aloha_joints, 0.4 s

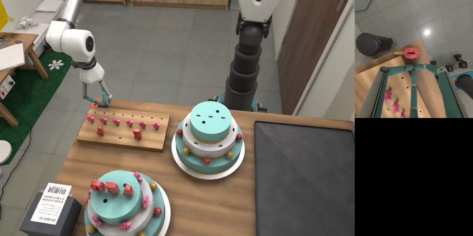R joints 103 79 -121 85 -86 71 51, 462 -522 851, -1 0 -100, -69 73 0, 5, tips 0 -9 200, 8 5 200, -8 5 200. Torso joints 371. Base. Camera 1036 -24 1638, -58 -19 -79, -27 96 -4
[1.798, 1.382, -2.111, 1.479, -1.505, 1.235, 0.889, 0.03, 0.000, -0.009, 0.200, 0.008, 0.005, 0.200, -0.008, 0.005, 0.200, 0.371, 0.000, 0.000, 0.000]

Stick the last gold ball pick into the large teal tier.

[1.794, 1.397, -2.112, 1.501, -1.516, 1.229, 0.898, 0.03, 0.000, -0.009, 0.200, 0.008, 0.005, 0.200, -0.008, 0.005, 0.200, 0.371, 0.000, 0.000, 0.000]
